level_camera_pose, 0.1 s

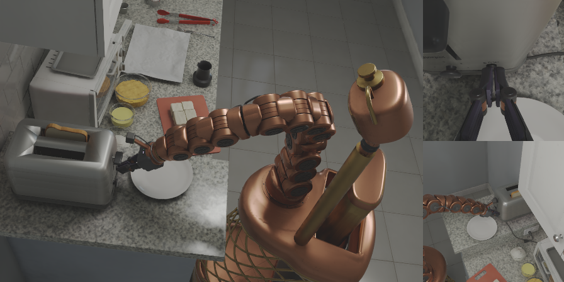R -90 1146 767, -70 71 3, 5 0 100, 2. Camera 1208, 12 78 61, 99 -16 0
R477787442430571503505500600002

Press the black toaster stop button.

R484780441430571503505500600032
